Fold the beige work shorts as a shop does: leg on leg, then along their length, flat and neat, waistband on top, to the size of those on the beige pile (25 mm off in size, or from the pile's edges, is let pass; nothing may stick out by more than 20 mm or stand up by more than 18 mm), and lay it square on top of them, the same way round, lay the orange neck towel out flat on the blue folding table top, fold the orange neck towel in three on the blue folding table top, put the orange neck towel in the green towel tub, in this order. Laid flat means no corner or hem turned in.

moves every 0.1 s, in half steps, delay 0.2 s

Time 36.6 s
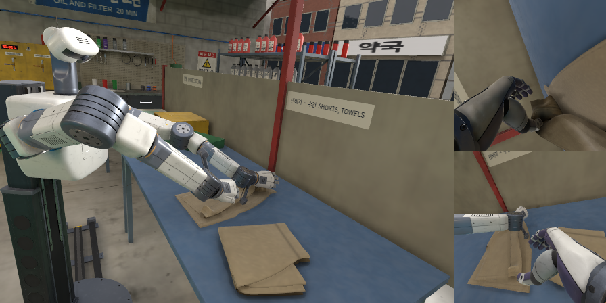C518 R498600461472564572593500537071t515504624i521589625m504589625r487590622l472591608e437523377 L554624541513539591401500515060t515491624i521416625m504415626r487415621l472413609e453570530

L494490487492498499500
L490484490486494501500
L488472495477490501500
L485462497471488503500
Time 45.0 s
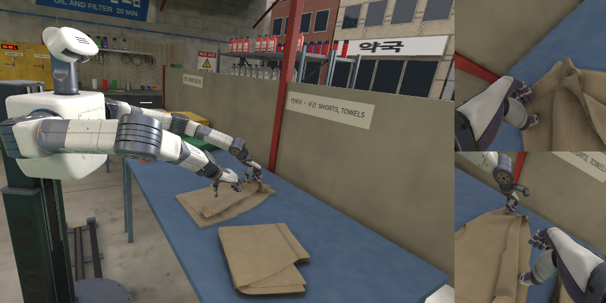C518 R505615495507596527579478557071t515504624i521589625m504589625r487590622l472591608e451540400 L543636570501600500409501459034t515478624i521429625m504429625r487428621l472426609e442567576

R455516542465480498500e507542546 Lt501489498i500505499m500502499
R461512532472482500500e505534540 L498510501t501488498i500506499m500503499
R469506523480486501500e502526527 Lt500494499i500504500m500502500r500503500l501502500
R479504512487490500500e501516517 L497508500t500502501i500501500l501502500
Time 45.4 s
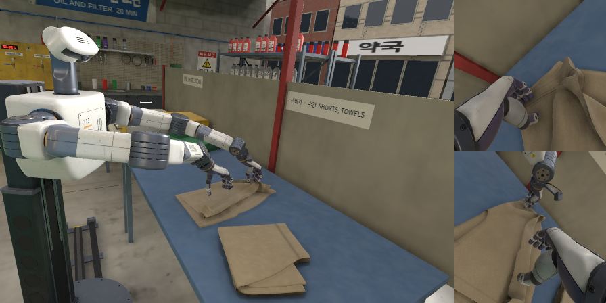C518 R496619505511599501570492571071t515504624i521589625m504589625r487590622l472591608e453550410 L543636570501600500409501459027t515473624i521430625m504430624r487432621l472431609e442567576

R489502506e501504507 Lm500500501r500503500l500503500
Re500502500 Lt500504501
Li500500501l500502500
Lt499503501
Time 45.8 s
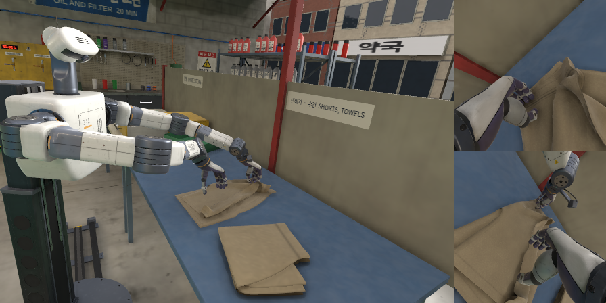C518 R491620508511599491565499576071t515504624i521589625m504589625r487590622l472591608e453553414 L543636570501600500409501459021t516469623i521433624m504433624r487435621l473433609e442568576

R502500499498500501500 Lr500501500
R503502500t500491500i500509500m500509500r500509500l500508497 Lm500500501r500502500l500501500
R501508502t500486499i500512500m500515500r500515500 Lm500501501
R501514502i500510500l500508496 Li500501500l500501500
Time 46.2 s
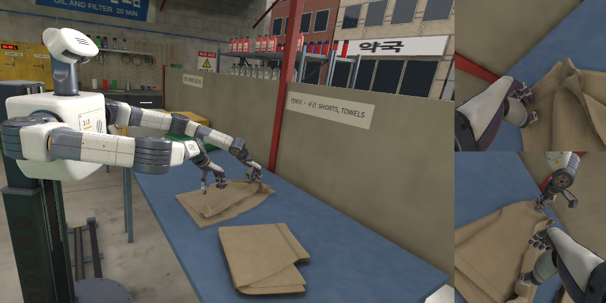C518 R491620508511599491565500576071t515504624i521589625m504589625r487590622l472591608e453553414 L543636570501600500409501459024t515472624i521433625m504433625r487436621l472435609e441568576

R501518502l499507496 Lr500501500
R501520502i500503500 Lr500501500l500501500
R501522502
R501522502 Lr500501500
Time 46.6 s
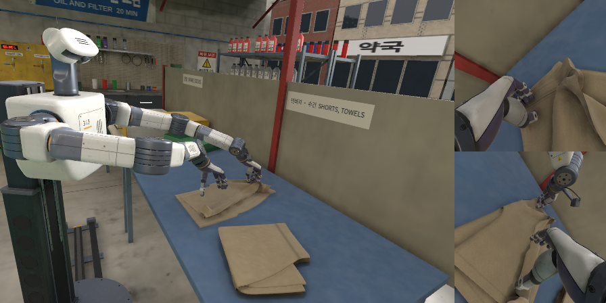C518 R491622508511599491565500576096t515490623i521602625m504604625r487605622l473598605e453554415 L543636570501600500409501459024t515472624i521433625m504433625r487438621l472436609e441568576

R501524502
R501524502
R501522502
R501520502
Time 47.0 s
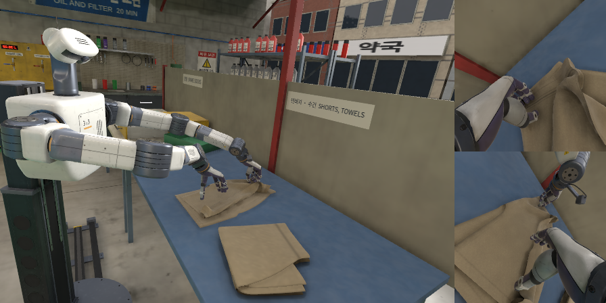C518 R491626508511599491565500576096t515490623i521604625m504604625r487605622l472600605e453557415 L543636570501600500409501459024t515472624i521433625m504434625r487438622l472437609e441568576

R500518500
R500514500500502500500
hold
hold
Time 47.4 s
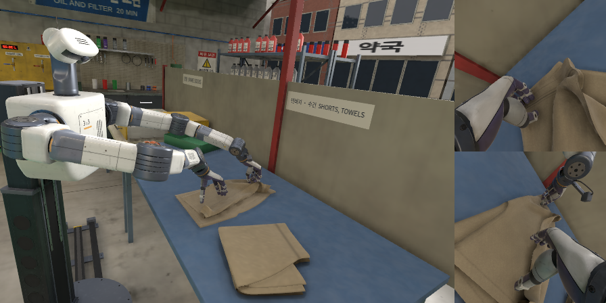C518 R491630508511599491565500576096t515490623i521604625m504604625r487605622l472600605e453559416 L543636570501600500409501459024t515472624i521434625m504434625r487439622l472437609e441568576

hold
R503506500500500503500
R503510500
R503514500501500502500
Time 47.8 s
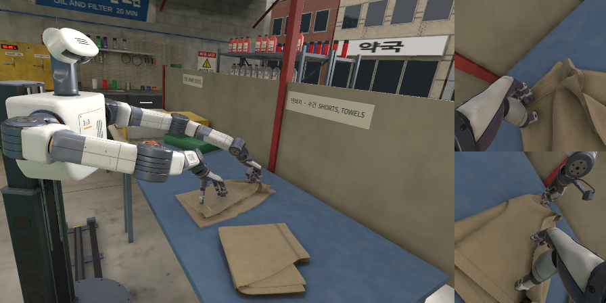C518 R491631508511599491565500576096t515490623i521604625m504604625r487605622l472600605e453560416 L543636570501600500409501459024t515472624i521434625m504434625r487439622l472437609e442568576

R502516499501500502500
R502516499503500503500
R502514499503500503500
R503510497
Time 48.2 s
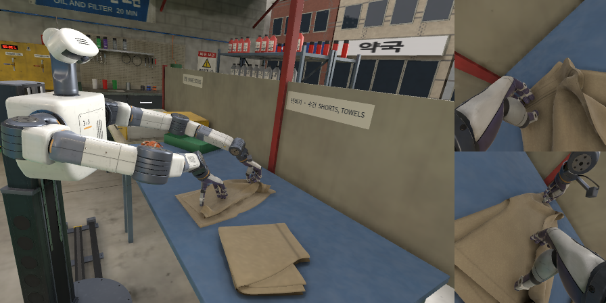C518 R491634508509599491565501576096t515490623i521604625m504604625r487605622l472600605e453561416 L543636570501600500409501459024t515472624i521434625m504434625r487439622l472437609e442568576

R505506496501500502500
R506502492
R510502487
R513500481
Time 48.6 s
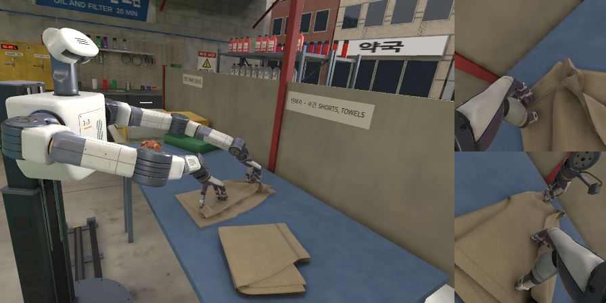C518 R492635507507599493565501576096t515490623i521604625m504604625r487605622l472600604e453562416 L543636570501600500409501459023t515472624i521434625m504434625r487439622l472437609e441568576

R516502479
R518502475
R520502471
R520500471
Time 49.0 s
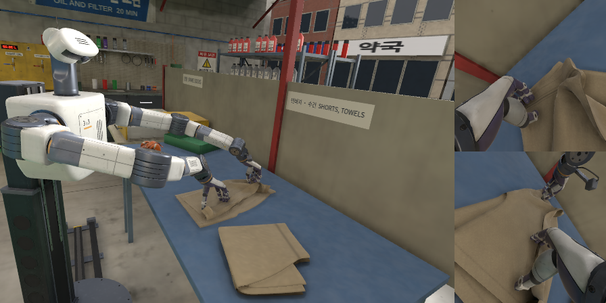C518 R494635504507599493565501576096t515490623i521604625m504604625r487605622l472600604e453562413 L543636570501600500409501459023t515472624i521434625m504434625r487439622l472437609e441568576

R521500469
R520502471
R520502471
R518502475
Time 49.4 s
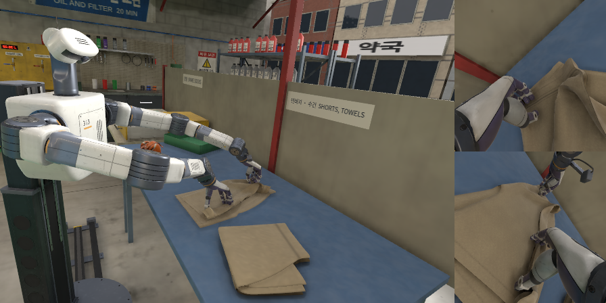C518 R497635498507599493565501576096t515490623i521604625m504604625r487605622l472601604e452562409 L543636570501600500409501459023t515472624i521434625m504434625r487439622l472437609e441568576

R515500477
R511500485
hold
R501502502
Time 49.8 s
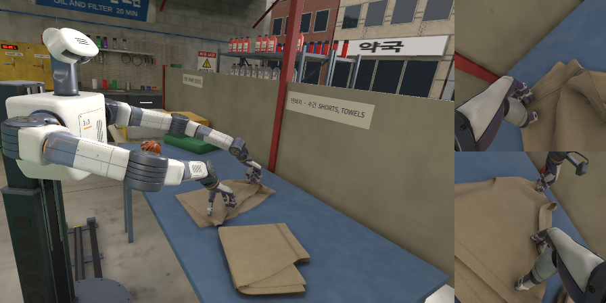C518 R501635493507599493565501576096t515490623i521604625m504604625r487605622l472601604e452561405 L543636570501600500409501459023t515472624i521434625m504434625r487439622l472437609e441568576

hold
hold
Rl500502499
hold
R501502502
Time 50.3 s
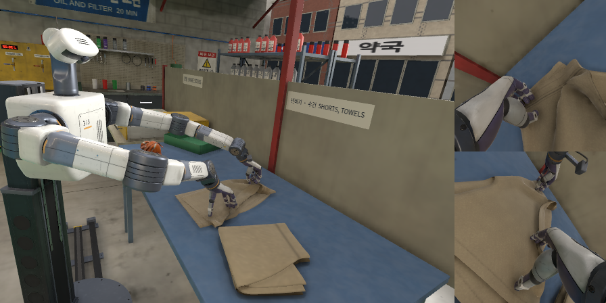C518 R501635492507599493565501576096t515490623i521604625m504604625r487605622l472601604e452561405 L543636570501600500409501459023t515472624i521434625m504434625r487439622l472437609e441568576

hold
hold
R506502495500502500500
R512502490501504502500
R520502484501506502500
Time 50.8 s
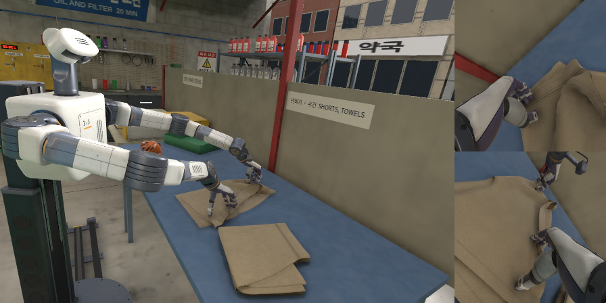C518 R501635493507599493565501576096t515490623i521604625m504604625r487605622l472603603e452561405 L543636570501600500409501459023t515472624i521434625m504434625r487439622l472437609e441568576

R522502482501508502500
R523502481500508500500
R525502480501508502500
R528502480501510502500
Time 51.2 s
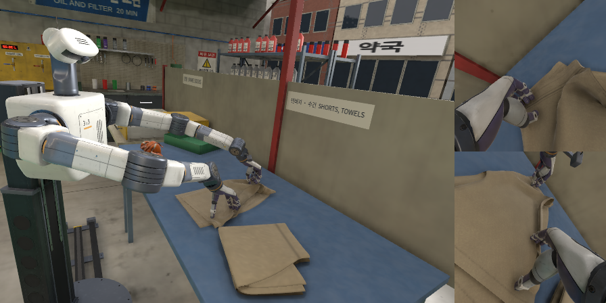C518 R505636489506600493569500573096t515490623i521604625m504604625r487605622l472603603e451561404 L543636570501600500409501459023t515472624i521434625m504434625r487439622l472437609e441568576

R529502479501510502500
R526502481500510500500
R526500481500508500500
R524502485500508500500
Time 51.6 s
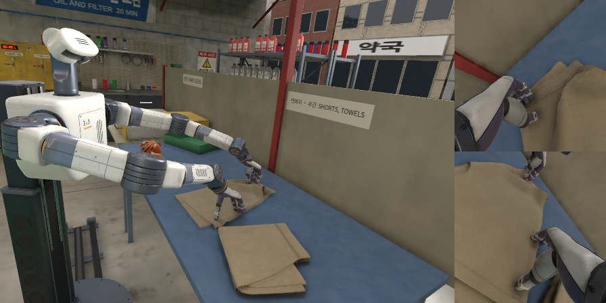C518 R510636485505600494573500568096t515490623i521604625m504605625r487605622l472603603e451562403 L543636570501600500409501459023t515472624i521434625m504434625r487439622l472437609e441568576

R523502487500506500500
R516502492500506500500
R515500493
R510500497
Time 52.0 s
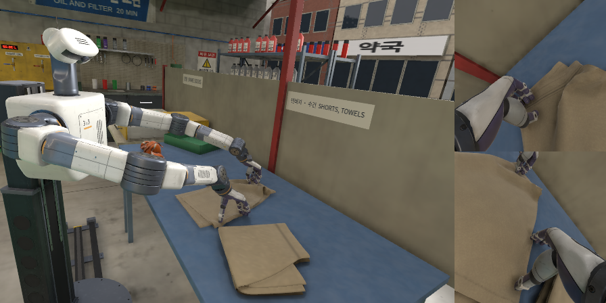C518 R514636482505600494576500565096t515490623i521604625m504605625r487605622l472603603e451562403 L543636570501600500409501459023t515472624i521434625m504434625r487439622l472437609e441568576

hold
hold
hold
R498494501
R495488504501500502500
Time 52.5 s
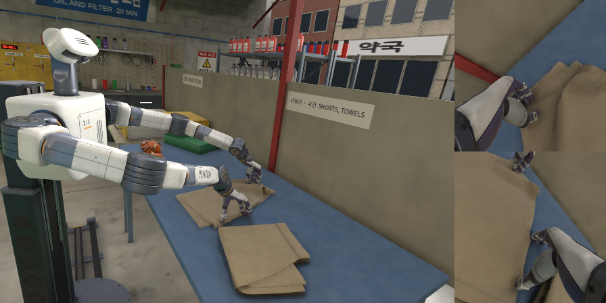C518 R516636481505600493577500564096t515490623i521604625m504605625r487605622l472603603e451562403 L543636570501600500409501459023t515472624i521434625m504434625r487439622l472437609e441568576

R494482508503502503500
R490482510503500503500
R486488511503500503500
R483496514504500505500
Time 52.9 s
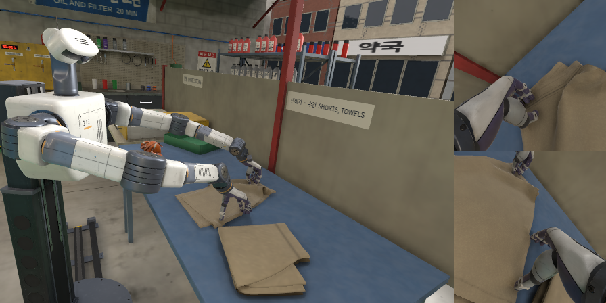C518 R514633482504600495577500563096t515490623i521604625m504605625r487605622l472603603e451561403 L543636570501600500409501459023t515472624i521434625m504434625r487439622l472437609e441568576

R475500520504502505500
R471502524504502505500
R466502525504502502500
R469502523504502502500
